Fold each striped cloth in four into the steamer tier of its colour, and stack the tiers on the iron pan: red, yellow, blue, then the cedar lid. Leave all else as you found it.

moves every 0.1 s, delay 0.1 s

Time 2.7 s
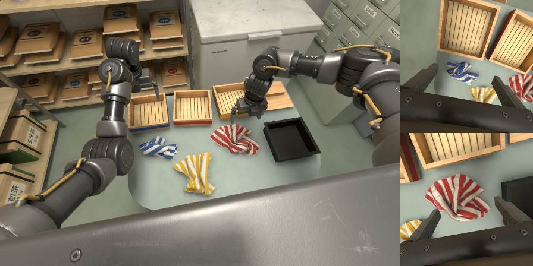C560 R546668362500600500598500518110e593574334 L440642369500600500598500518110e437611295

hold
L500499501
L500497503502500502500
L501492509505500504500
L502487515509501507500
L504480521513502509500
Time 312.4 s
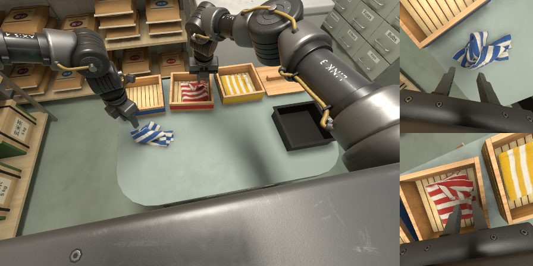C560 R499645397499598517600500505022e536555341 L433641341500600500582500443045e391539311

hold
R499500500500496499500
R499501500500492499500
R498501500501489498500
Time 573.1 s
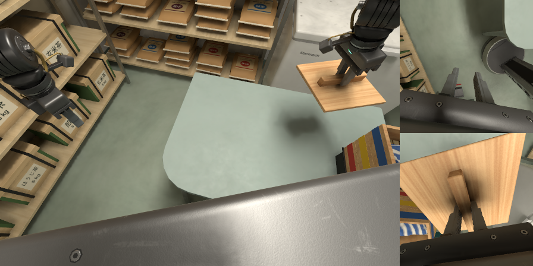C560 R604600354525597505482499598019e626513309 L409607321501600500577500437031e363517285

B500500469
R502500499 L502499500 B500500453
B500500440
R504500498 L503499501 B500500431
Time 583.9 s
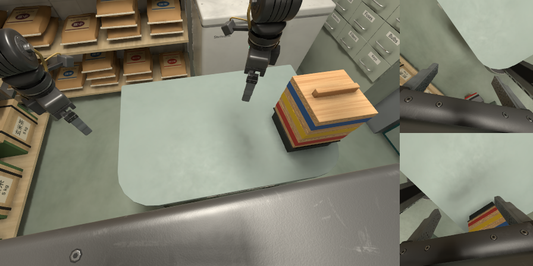C560 R532597346500600500525500597110e587505331 L409607320501600500577500437110e364517285

hold
hold
hold
hold
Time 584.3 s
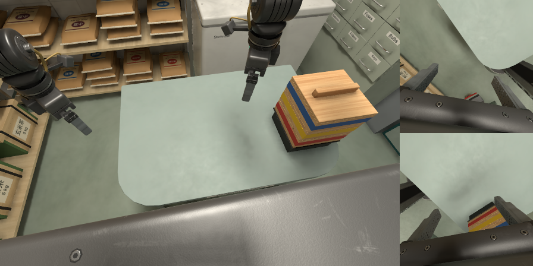C560 R532597346500600500525500597110e587505331 L409607320501600500577500437110e363517285

done
